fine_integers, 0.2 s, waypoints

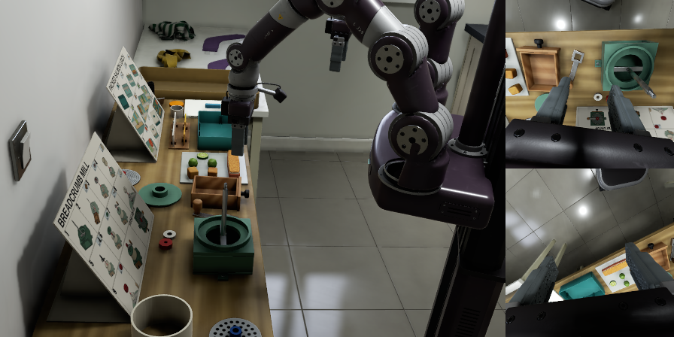R 297 -304 367, 0 0 -100, 0 100 0, 94. L 459 85 250, -1 1 -100, -15 99 1, 53. Base. Camera 120 1267 869, 22 -85 -48, -96 -28 7
29744,-30357,36664,3,-31403,20,9400,45918,8495,24964,2401,-31221,-223,5300,0,0,0

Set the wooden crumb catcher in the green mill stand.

29745,-30391,36643,2,-31409,3,9400,48267,3833,24268,2811,-31209,-109,4700,0,0,0
